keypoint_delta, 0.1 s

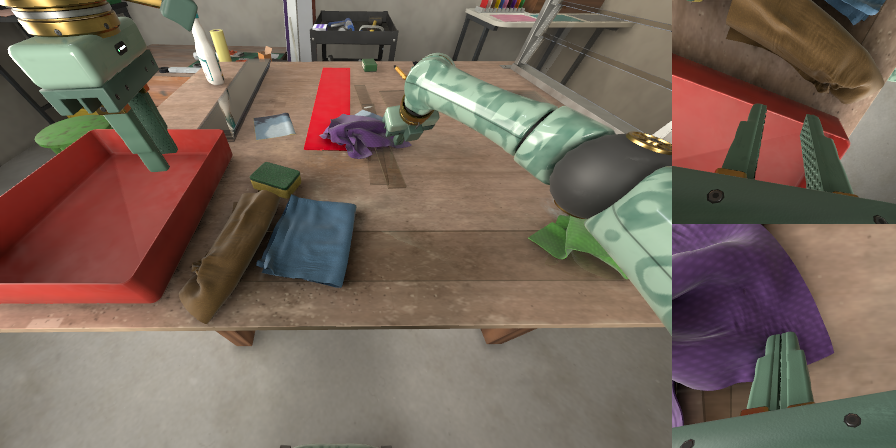R 169 327 571, 0 84 54, 98 -9 15, 0. L -222 164 256, -1 100 1, 17 1 -99, 29. Base. Head 0 50. Camera 346, 0 77 64, 100 0 0

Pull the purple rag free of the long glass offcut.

R495477495475501497521499502 L500500500 B500500500
